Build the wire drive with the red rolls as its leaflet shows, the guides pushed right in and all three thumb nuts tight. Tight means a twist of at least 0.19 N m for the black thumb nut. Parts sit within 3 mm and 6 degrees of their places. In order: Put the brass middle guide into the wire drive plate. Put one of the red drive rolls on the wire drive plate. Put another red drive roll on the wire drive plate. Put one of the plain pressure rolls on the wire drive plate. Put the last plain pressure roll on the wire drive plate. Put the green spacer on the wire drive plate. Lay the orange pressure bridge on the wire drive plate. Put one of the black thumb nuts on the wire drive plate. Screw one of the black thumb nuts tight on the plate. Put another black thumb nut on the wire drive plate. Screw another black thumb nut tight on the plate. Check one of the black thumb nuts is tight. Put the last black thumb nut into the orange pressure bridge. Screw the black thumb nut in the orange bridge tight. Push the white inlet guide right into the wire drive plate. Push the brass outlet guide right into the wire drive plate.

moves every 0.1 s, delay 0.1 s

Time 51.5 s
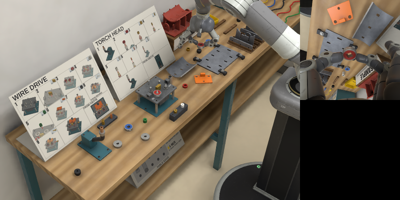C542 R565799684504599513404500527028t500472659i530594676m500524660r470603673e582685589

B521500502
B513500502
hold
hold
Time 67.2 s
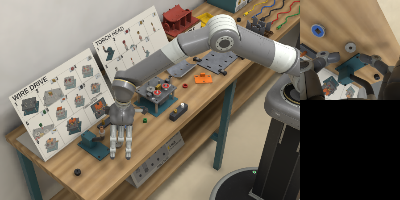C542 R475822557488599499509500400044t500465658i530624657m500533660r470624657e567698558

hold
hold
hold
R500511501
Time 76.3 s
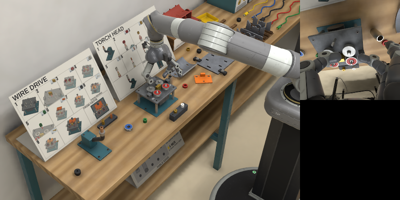C542 R517807632508599489581500559037t500468658i530597675m500529661r470597675e563704562

R500485500t500501500i500516489m500499499r500516489
R500495500i500511491r500514489
Ri500508493r500510492
Rt500501500i500505496r500506495
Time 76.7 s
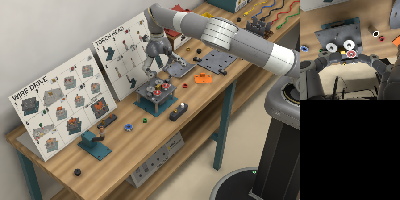C542 R517799632508599489581500559036t500469658i530619661m500528660r470618662e565701562

hold
Rt500494507m500507507
Rt500475518m500526517
Rt500452520m500548519
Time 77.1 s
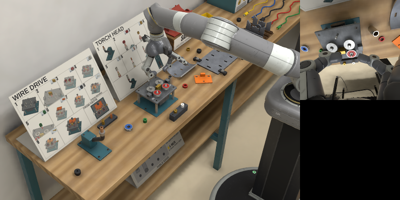C542 R517799632508599489581500559037t500469659i530625657m500529661r470625657e565701562

Rt500449511m500553510
Rt500464502
Rt500482498m500517498
Rt500489498
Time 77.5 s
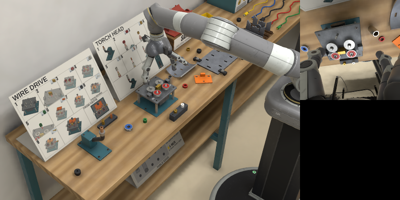C542 R517799632508599489581500559144t500418678i530624657m500585679r470625657e565701562

Rt500494498
Rt500502499m500496500
R500496500t500511499m500488500
R499493498500498500500
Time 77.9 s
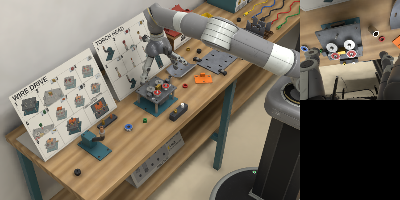C542 R517799632508599489581500559152t500409677i530624657m500589679r470625657e565701562

R498493494500493500500t500510499m500490499e502498494
R496495490501488500500t500508499m500490499
R494498487501484501500t500507500m500489500
R494499486501482501500t500506500m500488500
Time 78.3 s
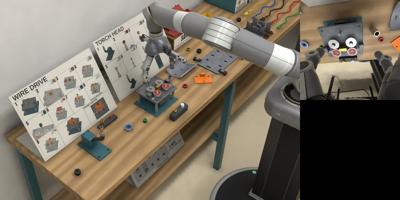C542 R516797630509599491574500567129t500422676i530624657m500574678r470625657e565699560

R495500486501482501500t500507500m500488500
R494500485501482501500t500507500m500488500
R495500486502482501500t500508500m500488500
R495501485501482501500t500508500m500488500
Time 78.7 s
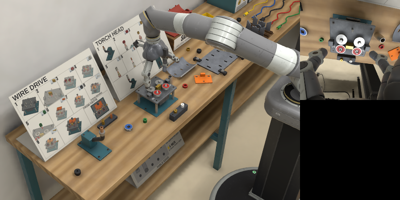C542 R513797624509599495552500585107t500430676i530624657m500560678r470625657e568696556

R494500485501482501500t500509500m500488500
R494500486501482501500t500509500m500488500
R495500485501482501500t500509500m500488500
R495500486501483501500t500510500m500488500
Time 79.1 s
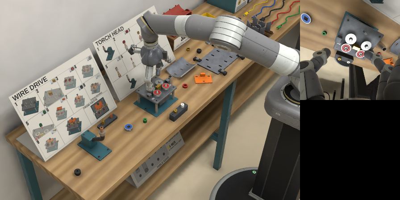C542 R511797617509600499526499596084t500439676i530624657m500546678r470625657e570693552

R495500486500483501500t500510500m500488500
R494501486500482501500t500509500m500488500
R494500486500482502500t500511500m500495500
R495500485500482502500t500512500m500495500
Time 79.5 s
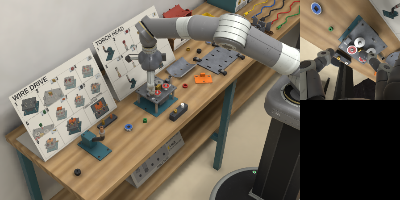C542 R509797611507600502499498600059t500449676i530624657m500532678r470625657e573690550

R495501486500482501500t500512500m500496500
R495501486500482501500t500513499
R495502486500482502500t500513499m500498500
R495503486500483502500t500502499m500496499
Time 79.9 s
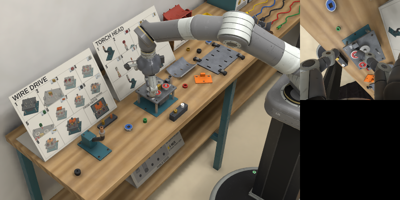C542 R506798605504600503471498596041t500462676i530624657m500526678r470625657e575687548

R495504486500483502500t500504499i500498502m500491498r500496503
R494506486500482501500t500501500i500500499m500499500r500500499
R494509486499482501500t500505499i500499500m500496499r500499501
R495512487499482502500t500502500i500502498m500505501r500503498
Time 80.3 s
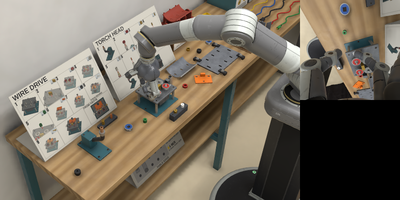C542 R504800598501600504446497584029t500468675i530623658m500520677r470622659e577685548

R496515488499484502500m500501500
R496518489500487501500t500502501i500503497m500505501
R497520492500491501500i500505496
R498520496500495501500
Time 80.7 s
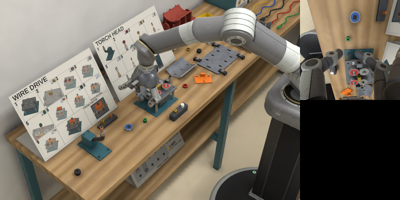C542 R502806593498600503427497568030t500470675i530621660m500523678r470625657e576686549

R500519499500497500500m500501500
R500517499t500501500e493510499
R500515499i500502498e494508498
R501513499e495506499
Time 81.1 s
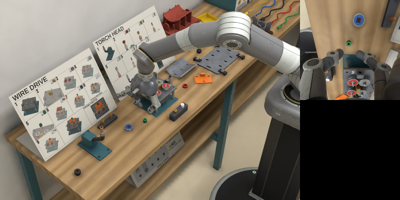C542 R501815592498600503423497564030t500472676i530624658m500526678r470625657e573690549

R500511500e496505501
R500509500e497505501
R500505500e499502500
hold
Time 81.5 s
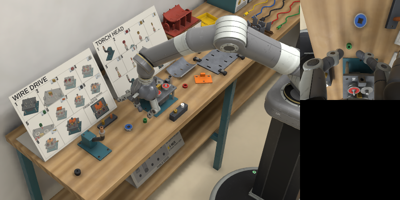C542 R501820592498600503423497564030t500472676i530623659m500525678r470625657e571692549

Ri500503497
hold
R500501500
R500512500
R500522500
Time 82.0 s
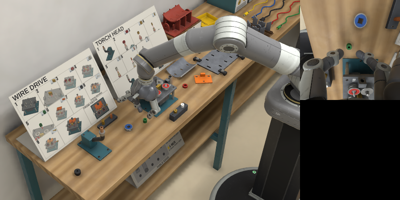C542 R501821592498600503423496564030t500472676i530622659m500525678r470625657e571693549

R500523500
R500518500
R501509500
R501503500
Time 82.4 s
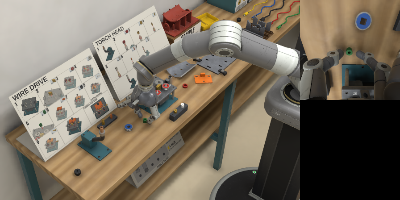C542 R501830592498600503423497564030t500472676i530622659m500526678r470625657e568698550

R500500500
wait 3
Rt500505500i500502498m500495500
hold
Rt500505500
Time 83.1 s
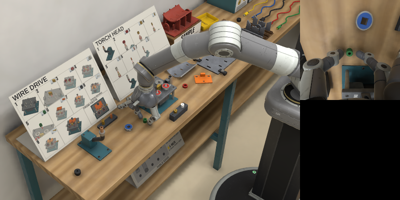C542 R501830592498600502423497564029t500473676i530622659m500525678r470625657e568698550

Rt500505500m500495500
Rt500505500m500495500
Rt500505500
Rt500505500m500495500
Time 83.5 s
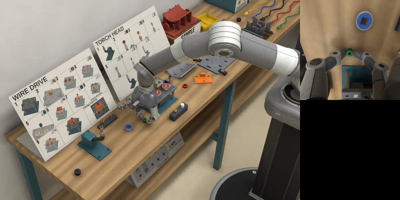C542 R501830592498600503423497564017t500479676i530621660m500519678r470625657e568698550

Rt500502499m500496499
Rt500506497i500500499m500489495r500497503
Rt500510495i500496503m500483492r500493506
R500499500t500511496i500493506m500483493r500491508
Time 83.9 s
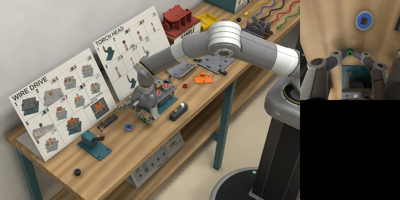C542 R501830592498600503423496564013t500480676i530619662m500516678r470623658e568698550

R500497500t500511496i500494505r500492506
R500494500i500495503r500492506
R500492500i500496503r500493505
R500490500i500498502r500497502
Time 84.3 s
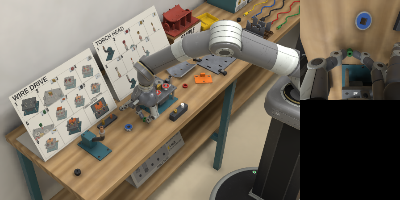C542 R501828592497600503423496564012t500481675i530609670m500516677r470610669e568697550

R500488500
R500483500
R500476500i500498501
R501467501500502500500i500496502
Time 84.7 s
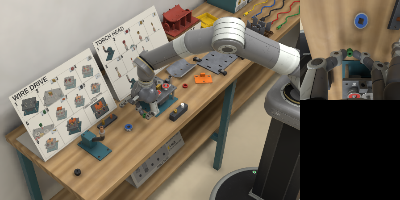C542 R501822592497600503423496564012t500481675i530608670m500516677r470605672e570694549

R501458504499505500500
R502456513499514500500i500496502
R503461525500528499500i500495502
R503472534500539499500
